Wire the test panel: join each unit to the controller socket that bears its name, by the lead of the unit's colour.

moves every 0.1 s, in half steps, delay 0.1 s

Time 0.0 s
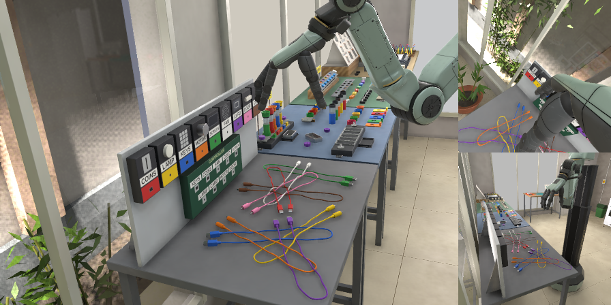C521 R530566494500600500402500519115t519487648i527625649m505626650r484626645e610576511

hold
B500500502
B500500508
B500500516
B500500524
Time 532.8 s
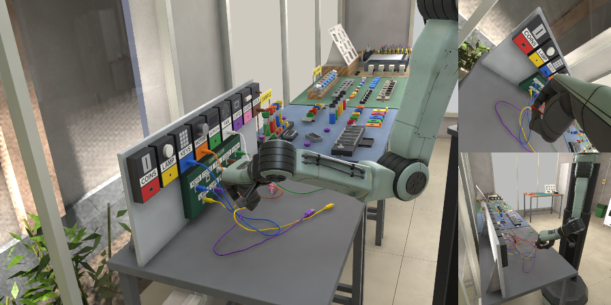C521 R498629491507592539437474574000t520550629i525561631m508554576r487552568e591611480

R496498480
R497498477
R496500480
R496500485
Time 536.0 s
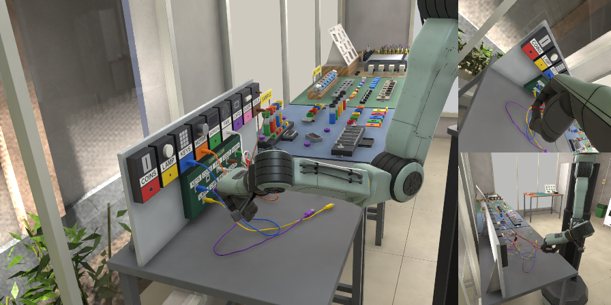C521 R495629478508592539438474574000t520550629i525561631m508554576r487552568e585609474

hold
hold
hold
hold
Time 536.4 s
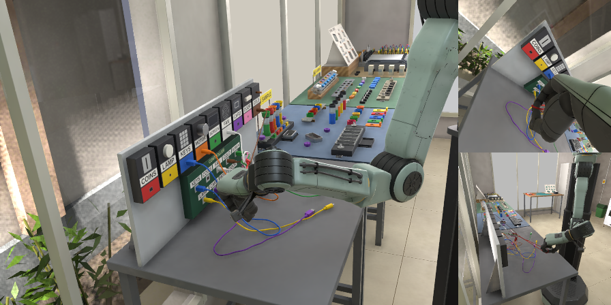C521 R495629478508592539438474574000t520550629i525561631m508554576r487552568e585609474

R498498491
hold
hold
hold
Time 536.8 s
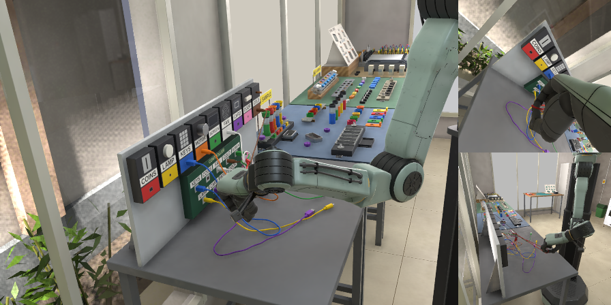C521 R495629478508592539438474574000t520550629i525561631m508554576r487552568e585609474

hold
hold
hold
hold
R502494496
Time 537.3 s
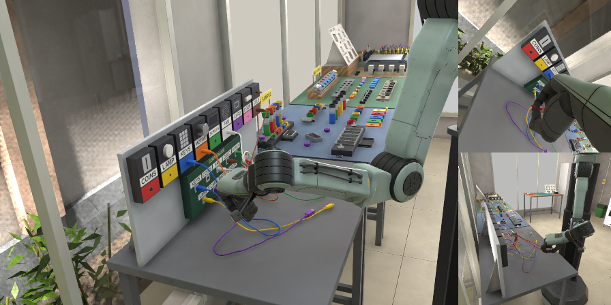C521 R495629478508592539438474574000t520550629i525561631m508554576r487552568e585609474

R504488502501496502500
R509482511503494503500
R512474518503494503500
R516466526501496504500
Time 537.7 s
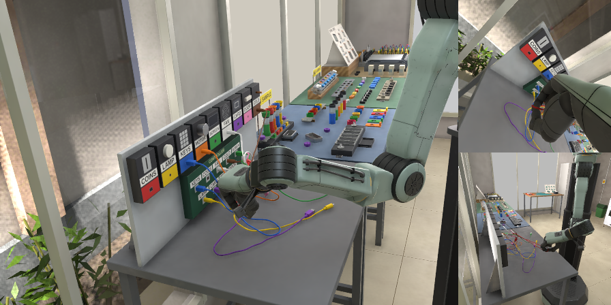C521 R496626480506592539437473572000t520550629i525561631m508554576r487552568e587609475

R521462532502498506500
R525456534504500507500
R527448532505504509500
R528446534505506509500
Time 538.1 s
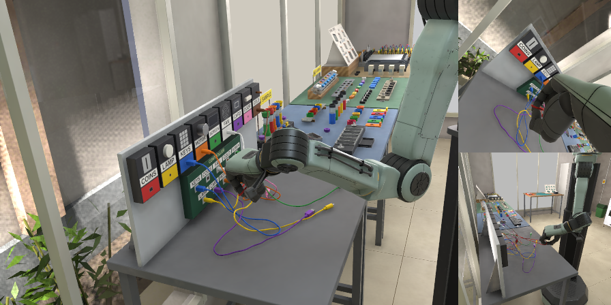C521 R500618486501592540436469571000t520550629i525561631m508554576r487552568e592611478

R529446536503506510500
R531446534502506509500
R529446536504506507500
R528448537506504508500
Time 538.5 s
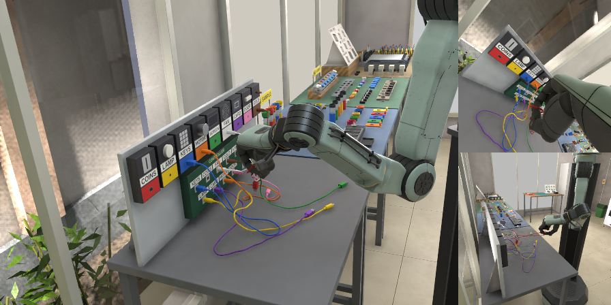C521 R507606494496591542442464573000t520550629i525561631m508554576r487552568e595612480

R530450540506504508500
R533454543505506506500
R532458546504506505500
R530460546505506506500
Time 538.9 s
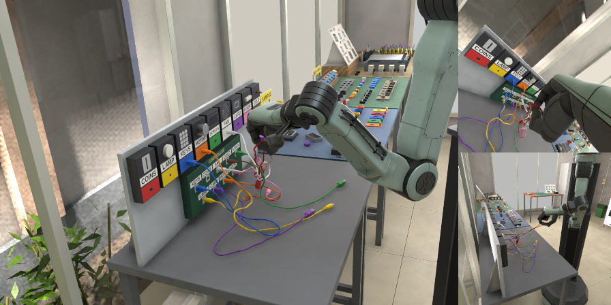C521 R513595503492589545447458574000t520550629i525561631m508554576r487552568e597613482

R527464542505506506500
R521474532
R514482520501502502500
R506492508501502502500
